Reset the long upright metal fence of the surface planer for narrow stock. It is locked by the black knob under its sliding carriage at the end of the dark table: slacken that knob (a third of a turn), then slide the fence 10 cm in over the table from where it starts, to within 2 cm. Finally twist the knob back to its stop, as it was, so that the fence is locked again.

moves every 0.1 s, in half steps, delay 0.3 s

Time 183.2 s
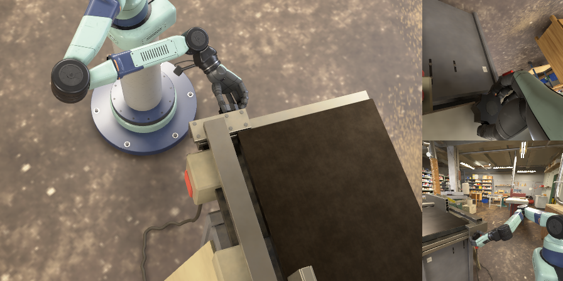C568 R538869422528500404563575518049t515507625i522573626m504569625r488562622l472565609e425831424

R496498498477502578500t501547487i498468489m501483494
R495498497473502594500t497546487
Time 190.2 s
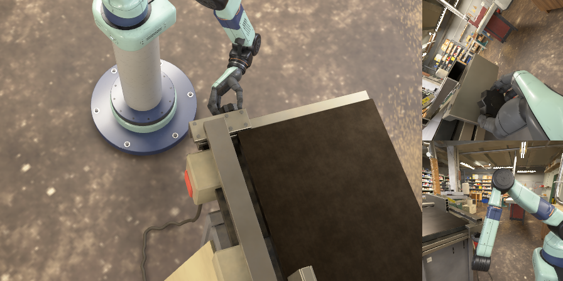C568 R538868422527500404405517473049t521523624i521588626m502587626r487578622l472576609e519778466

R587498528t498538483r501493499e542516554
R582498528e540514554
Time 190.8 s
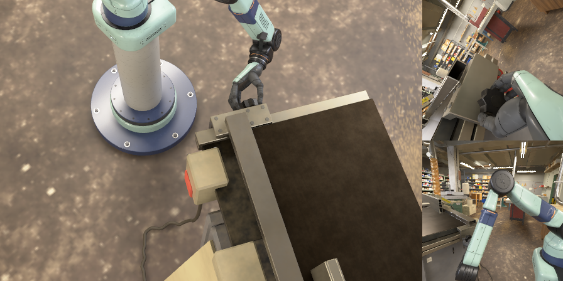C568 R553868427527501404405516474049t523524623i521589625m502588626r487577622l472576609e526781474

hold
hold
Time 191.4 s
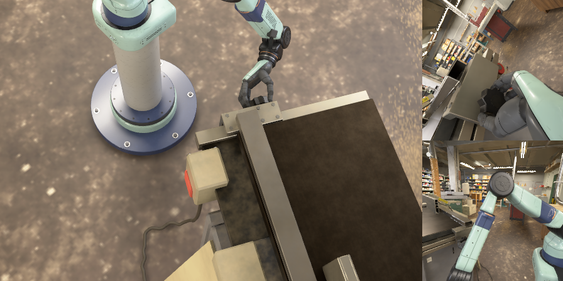C568 R561868429527501404405516473049t523524623i521589625m502588626r487577622l472576609e529784476

R487496498520498434500t500540483i499466494
R489498499527498410500t503543482i498470495m501481497
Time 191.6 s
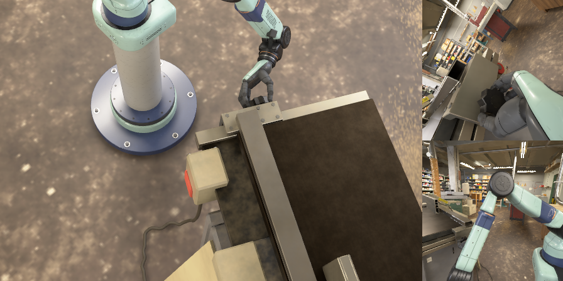C568 R561868429527501404405517473049t523524623i521589625m502588626r487576622l472576609e529783476

R493500501530498399500t508545481i497473495m500483497
R494502499532498391500t511546481m499483497
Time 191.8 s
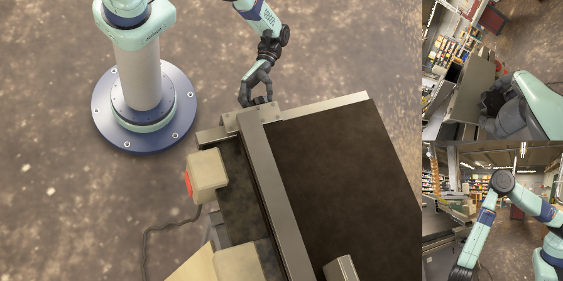C568 R560867429528500404407526473049t519521624i522585625m503586626r487576622l472576609e527781475

R496502500534500387500t512546480
R496502500535500385500t513547480
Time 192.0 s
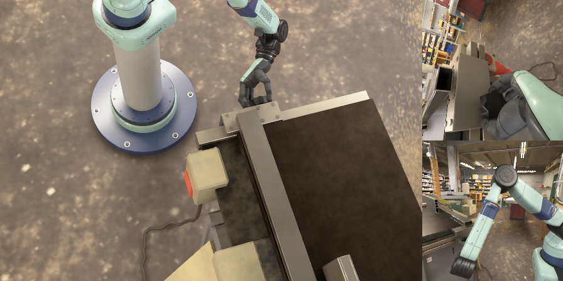C568 R559867429528500404416548475050t513519624i524582626m505585626r487576622l472576609e522776473

R496502500535500385500
R496502500534498387500
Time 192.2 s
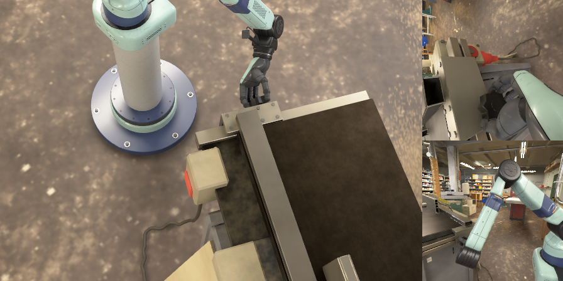C568 R558867428529500404440578482050t514519624i523582626m504585626r487576622l472576609e515770470

R496502500532498391500t512547479
R496504500529498405500
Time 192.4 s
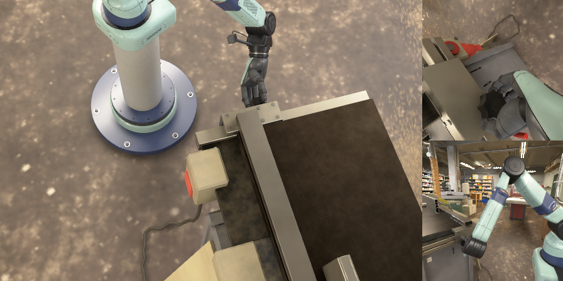C568 R558867428528500404468594490050t516519624i523582626m504584626r487575622l472576609e507764468

R495504502524500420500e422520423
R495506502522498433500e402566373
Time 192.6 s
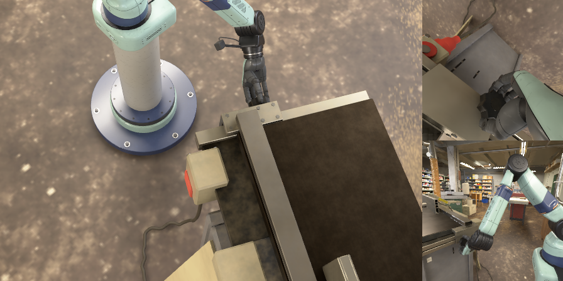C568 R558867428528500404499600499050t517519624i523583626m504584626r487575622l472576609e500760466

R496508503519498436500t511547479i497473495r500495499e371626324
R497506501520498434500e346680312
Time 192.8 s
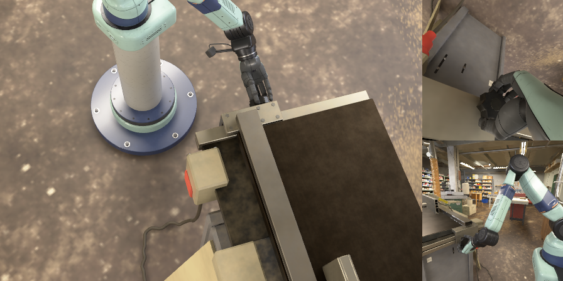C568 R558867428529500404526596507049t518519624i523583626m504584626r487575622l472576609e493758462

R497504501518500437500e352694339
R497502501516500445500t509547479m500486497r501500500e375678387
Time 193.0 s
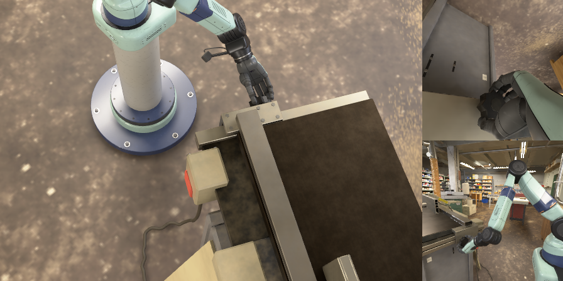C568 R557868428529500404542590513049t519519624i523582626m504584626r487574622l472576609e487761455

R497500501510500462500e417628434
R497500501506500479500
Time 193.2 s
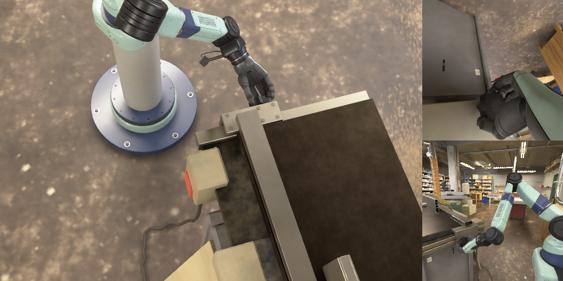C568 R557868428529500404557580518048t522518624i522582626m503583626r486573621l472576609e476773439

Rr501495499
hold
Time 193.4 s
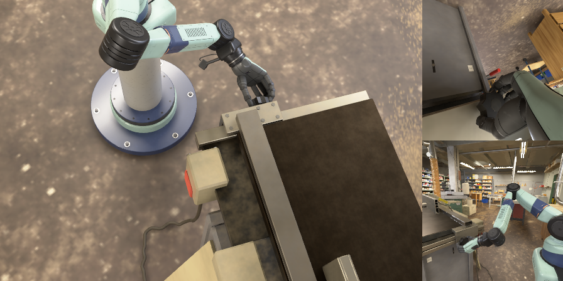C568 R557868428529500404566572520048t523519624i521582626m503583626r486573622l472576609e465788428

hold
R498500504t506533489i498481497m500489498r500496499e492520494
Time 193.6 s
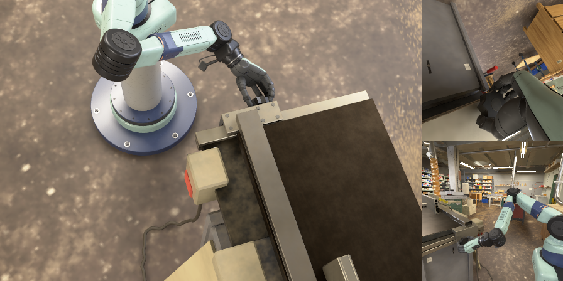C568 R557868428529500404572566522048t523520624i522583626m503584626r487575622l472576609e460796425

Rt502510498i499494500m500497500r500499500e487530489
R497500505t500499500i500501500m500501500r500502500l500501500e484538488
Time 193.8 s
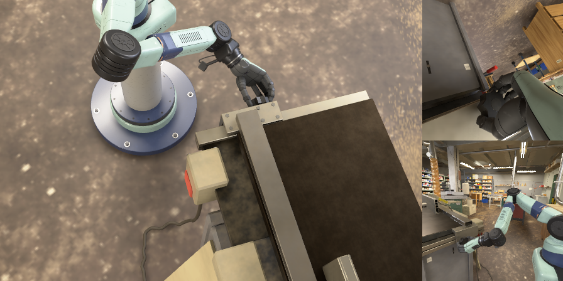C568 R557868428529500404572566522048t523520624i522583626m503584626r487575622l472576609e459796424

R496500507t500497500i500503500m500503500r500504500l500504500e484540488
R497500510t500494500i500505500m500505500r500507500l500507500e487540489
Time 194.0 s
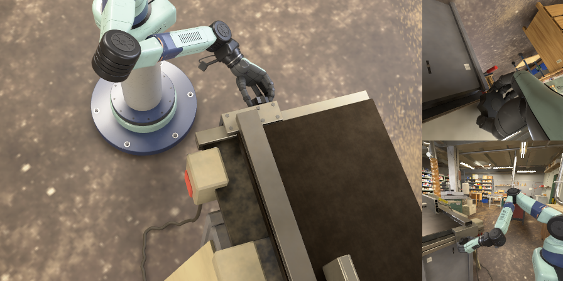C568 R557868428529500404572566522049t522520624i522583626m503584626r486575622l472576609e459797424

R496500513t496477499i499518499m500518499r501518500l500518498e490540488
R491502527t495478500i499518499m501515499r501518500l500517497e495550488
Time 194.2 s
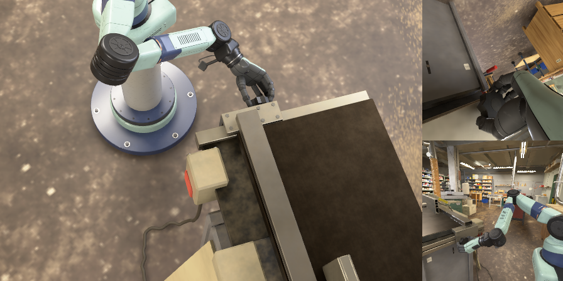C568 R557868429529500404572565522052t523518624i522585626m503586626r486577622l472577609e458799423

R486500547t494486500i499508499m501507499e500566487
R479500570t496497500i499496500m501496500l500504498e507590486
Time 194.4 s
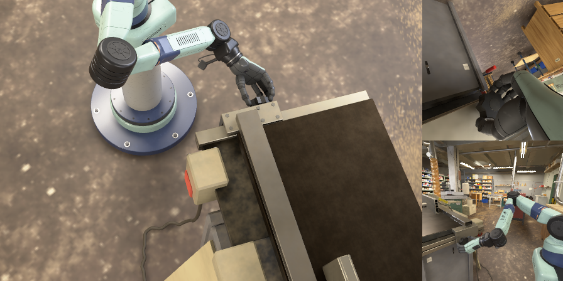C568 R557868429529500404573565522060t522514624i522588626m503589626r486581622l472582609e457802422

R475500586e518610487
R473500590t499501500i500497500m500497500e524624492
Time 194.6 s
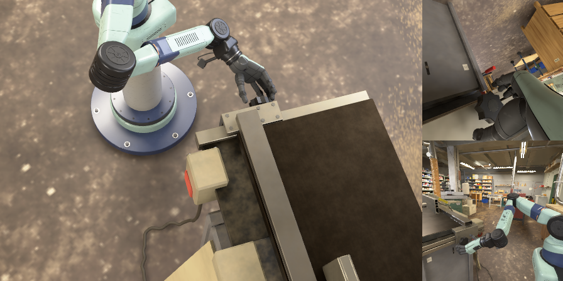C568 R556868432529500404573565522090t519497624i522603625m503602625r487595622l472595607e456806422

R475500581e528624498
R480500564l500499500e525604504
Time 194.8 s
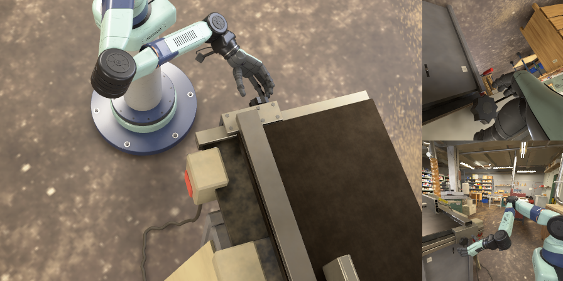C568 R554868438529500404573565522087t516496624i521598625m504598625r487597622l472597606e456812420

R487500545e521574506
R492500525l500501500e515540505
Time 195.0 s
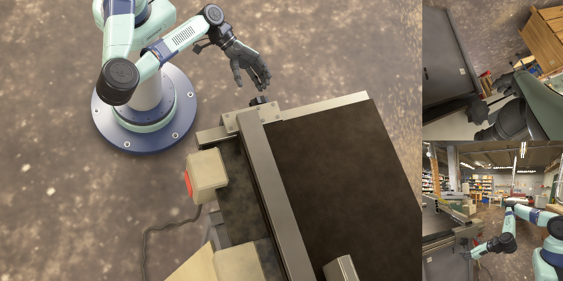C568 R552868445529501404573565522085t516497624i521597625m504597625r487597622l472598606e458822419

Rl500501500
R499500502
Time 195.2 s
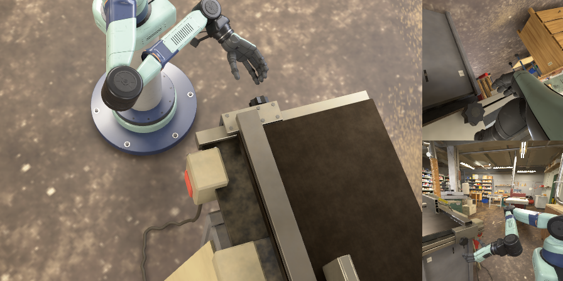C568 R551868450529501404573565522085t516497624i521597625m504597625r487597622l472597606e459832419

hold
hold
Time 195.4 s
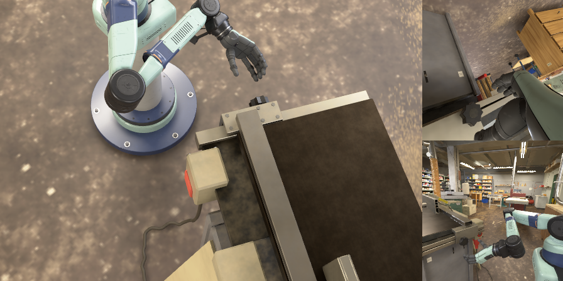C568 R550868452529500404573565522085t516497624i521597625m504597625r487597622l472597606e461836420

hold
hold
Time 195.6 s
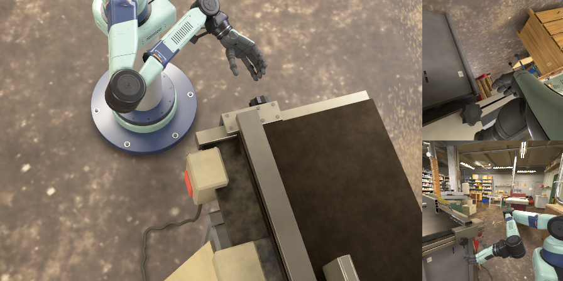C568 R550868453529500404573565522085t516497624i521597625m504597625r487597622l472598606e461837420

hold
hold
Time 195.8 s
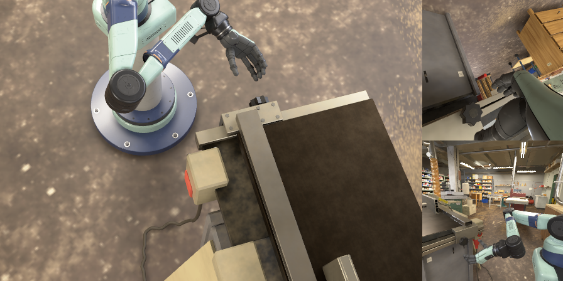C568 R550868453529500404573565522085t516497624i521597625m504597625r487597622l472598606e461837420

hold
hold
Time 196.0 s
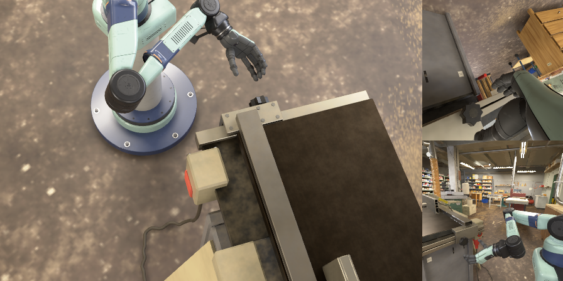C568 R550868453529500404573565522085t516497624i521597625m504597625r487597622l472598606e461837420

hold
hold
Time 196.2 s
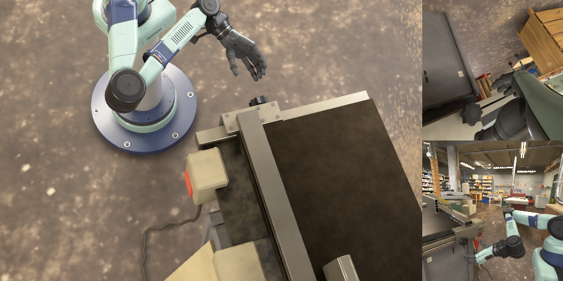C568 R550868453529500404573565522085t516497624i521597625m504597625r487597622l472598606e461837420

done
